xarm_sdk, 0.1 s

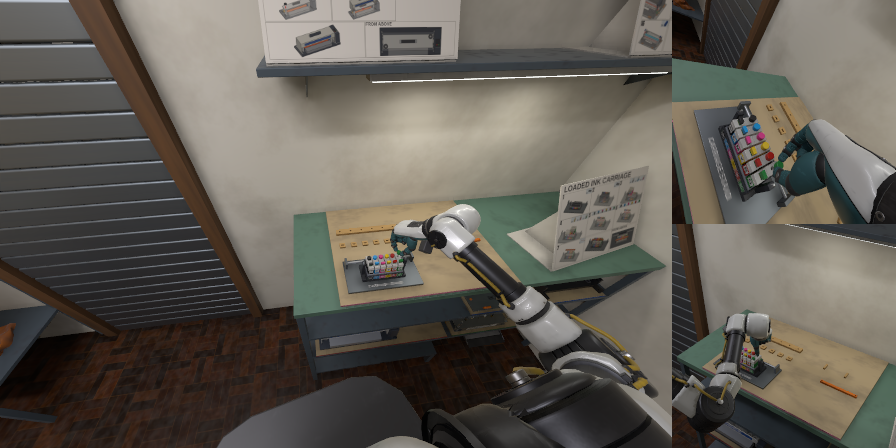R 446 -363 113, 4 2 -100, 90 44 4, 2, tips 15 35 124, 16 58 124, 7 45 62, -10 43 56, -22 41 51. Base. Camera 75 -31 665, 69 -22 -69, -31 -95 0
arm.set_servo_cartesian([446.4, -362.9, 113.2, 177.6, 0.1, 115.9])
arm.set_gripper_position(14)
arm.move_thumb(15.2, 35.1, 123.7)
arm.move_index(15.9, 58.3, 124.5)
arm.move_middle(6.6, 45.0, 62.4)
arm.move_ring(-10.1, 43.4, 55.8)
arm.move_little(-21.6, 41.4, 51.0)
base.move(0.0, 0.0, 0.0)

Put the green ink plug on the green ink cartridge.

arm.set_servo_cartesian([445.9, -362.9, 110.8, 177.5, 0.1, 115.9])
arm.set_gripper_position(0)
arm.move_thumb(16.2, 44.1, 120.9)
arm.move_index(17.0, 49.6, 121.6)
arm.move_ring(-10.4, 42.9, 55.9)
arm.move_little(-21.1, 40.9, 51.7)
